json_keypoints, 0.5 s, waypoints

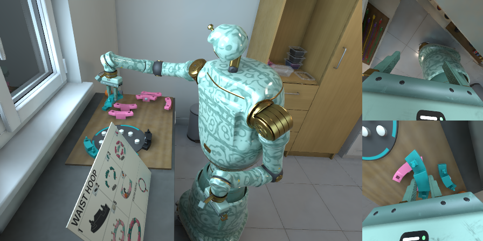R 480 -523 913, 0 0 -100, 69 -72 0, 30. L 254 237 692, 0 0 -100, 0 -100 0, 110. Base. Camera 696 665 1533, -42 -73 -54, -89 45 8
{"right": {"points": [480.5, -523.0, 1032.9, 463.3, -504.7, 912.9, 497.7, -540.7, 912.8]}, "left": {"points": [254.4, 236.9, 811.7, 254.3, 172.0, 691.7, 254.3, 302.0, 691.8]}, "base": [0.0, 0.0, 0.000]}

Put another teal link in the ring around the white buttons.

{"right": {"points": [579.9, -407.5, 1018.6, 574.9, -398.4, 898.6, 585.1, -415.9, 898.5]}, "left": {"points": [254.3, 237.1, 811.6, 254.2, 172.1, 691.6, 254.2, 302.1, 691.6]}, "base": [0.1, 0.1, 0.000]}
